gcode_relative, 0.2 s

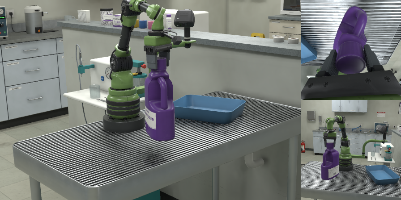R 313 -68 319, 0 -1 -100, 18 -98 1, 57. Camera 1646 -1213 649, -75 62 -25, 64 76 -3

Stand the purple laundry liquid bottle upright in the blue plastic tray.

G91 G1 X-15.2 Y42.1 Z8.5 A0.1 B0.1 C4.1 S47.0
